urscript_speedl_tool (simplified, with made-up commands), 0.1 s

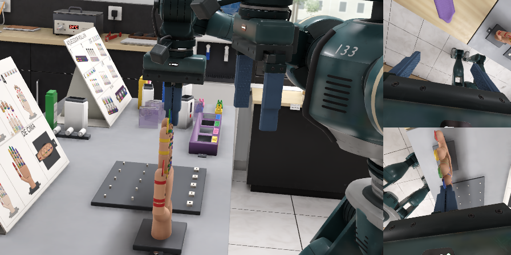R -19 281 1077, 0 100 0, -100 0 8, 1. L 95 180 765, 0 100 0, -19 0 98, 110. Base. Camera 512, 2 27 96, 100 -7 0

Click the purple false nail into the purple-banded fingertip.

right: speedl(in_tool([0.000, -0.003, 0.013, 0.00, 0.00, 0.00]), a=5)
right: rq_move(255)
left: speedl(in_tool([0.000, 0.000, 0.000, 0.00, 0.00, 0.00]), a=5)
left: rq_move(0)
set_base([0.000, 0.000, 0.00])
